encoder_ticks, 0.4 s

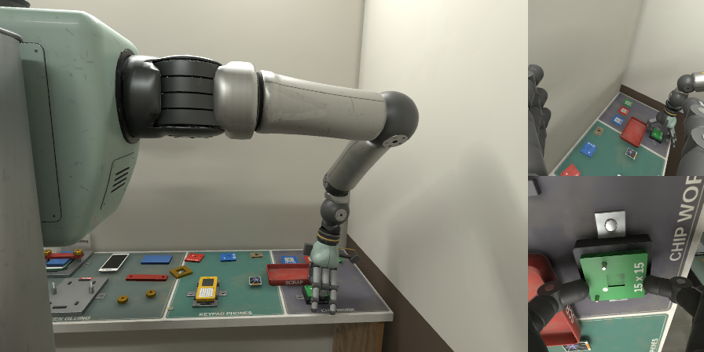R joints 83 83 -119 92 -54 9 -81, 363 -526 19, -3 19 -98, -100 1 3, 46, tips 0 -33 129, 23 91 139, 0 31 131, -23 86 142. L joints 129 35 -122 128 5 -17 -149, 502 -119 517, 41 -89 -21, -89 -44 11, 126, tips 0 76 145, 23 -74 147, 0 -74 147, -23 -74 147. Torso joints 802. Base. Camera -417 -300 500, 98 -10 -20, -10 -100 2
2995,2991,692,3089,1435,2150,1127,46,0,-33,129,23,91,139,0,31,131,-23,86,142,3512,2451,664,3504,2103,1856,356,126,0,76,145,23,-74,147,0,-74,147,-23,-74,147,802,0,0,2048

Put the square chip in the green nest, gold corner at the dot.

3044,3063,745,3235,1360,2059,1171,38,0,-31,129,23,92,138,0,25,129,-23,91,139,3512,2453,664,3506,2103,1855,355,126,0,76,145,23,-74,147,0,-74,147,-23,-74,147,802,0,0,2048
